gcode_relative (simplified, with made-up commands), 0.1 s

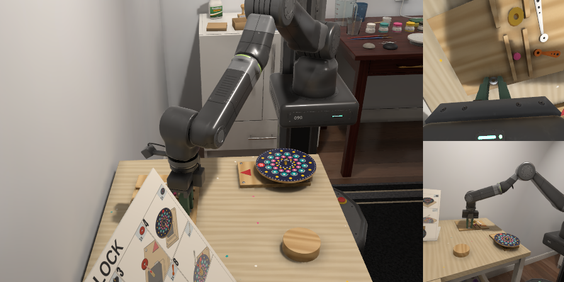R 619 -432 20, 0 0 -100, -97 26 0, 18. Camera 1432 -363 686, -86 -1 -51, 1 100 -3

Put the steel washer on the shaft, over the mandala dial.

G91 G1 X0.0 Y-0.1 Z6.2 A0.0 B0.0 C0.0 S12.4
